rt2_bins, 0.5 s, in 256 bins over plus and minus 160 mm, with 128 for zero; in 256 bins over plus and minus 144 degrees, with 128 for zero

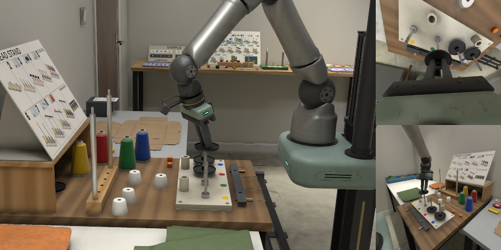R 397 204 953, -30 -17 -94, 49 -87 0, 16. Camera 442 1478 1353, 1 -96 -27, -100 -1 2

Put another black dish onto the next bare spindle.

0 128 128 113 128 128 128 231
